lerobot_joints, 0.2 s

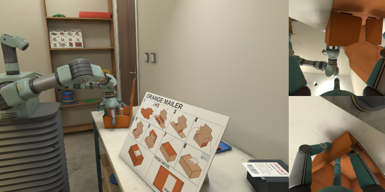R joints 110 19 -118 93 -100 85 132, 530 -101 33, 5 -8 -99, -1 100 -9, 20, tips 0 -25 143, 9 3 151, -16 12 145. L joints 76 45 -79 82 -52 67 24, 553 92 97, -2 -94 -34, 87 15 -47, 142, tips 0 110 127, 96 -56 128, -94 -54 130. Torso joints 247. Base. Camera 408 -1239 451, 26 94 -23, 96 -27 -2
{"right_j1.pos": 110.3, "right_j2.pos": 18.8, "right_j3.pos": -118.4, "right_j4.pos": 92.7, "right_j5.pos": -100.4, "right_j6.pos": 85.2, "right_j7.pos": 131.8, "right_grip.pos": 14, "right_thumb_x.pos": 0.0, "right_thumb_y.pos": -25.0, "right_thumb_z.pos": 143.3, "right_index_x.pos": 9.0, "right_index_y.pos": 3.1, "right_index_z.pos": 150.8, "right_middle_x.pos": -16.2, "right_middle_y.pos": 11.9, "right_middle_z.pos": 145.2, "left_j1.pos": 75.7, "left_j2.pos": 44.9, "left_j3.pos": -79.0, "left_j4.pos": 82.2, "left_j5.pos": -51.8, "left_j6.pos": 66.7, "left_j7.pos": 24.4, "left_grip.pos": 100, "left_thumb_x.pos": 0.0, "left_thumb_y.pos": 109.6, "left_thumb_z.pos": 127.0, "left_index_x.pos": 95.8, "left_index_y.pos": -55.7, "left_index_z.pos": 128.3, "left_middle_x.pos": -94.1, "left_middle_y.pos": -54.3, "left_middle_z.pos": 129.7, "t1.pos": 246.8, "forward.pos": 0.0, "left.pos": 0.0, "turn_left.pos": 0.0}

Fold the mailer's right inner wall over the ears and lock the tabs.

{"right_j1.pos": 110.3, "right_j2.pos": 18.8, "right_j3.pos": -118.5, "right_j4.pos": 92.7, "right_j5.pos": -100.4, "right_j6.pos": 85.1, "right_j7.pos": 131.6, "right_grip.pos": 16, "right_thumb_x.pos": 1.0, "right_thumb_y.pos": -22.0, "right_thumb_z.pos": 142.2, "right_index_x.pos": 15.8, "right_index_y.pos": -1.0, "right_index_z.pos": 151.8, "right_middle_x.pos": -16.9, "right_middle_y.pos": 12.5, "right_middle_z.pos": 145.3, "left_j1.pos": 79.1, "left_j2.pos": 35.2, "left_j3.pos": -81.4, "left_j4.pos": 61.6, "left_j5.pos": -54.9, "left_j6.pos": 87.6, "left_j7.pos": 7.9, "left_grip.pos": 100, "left_thumb_x.pos": 0.0, "left_thumb_y.pos": 109.6, "left_thumb_z.pos": 126.3, "left_index_x.pos": 95.8, "left_index_y.pos": -55.6, "left_index_z.pos": 128.4, "left_middle_x.pos": -95.7, "left_middle_y.pos": -55.2, "left_middle_z.pos": 128.0, "t1.pos": 246.7, "forward.pos": 0.2, "left.pos": -0.1, "turn_left.pos": 0.0}
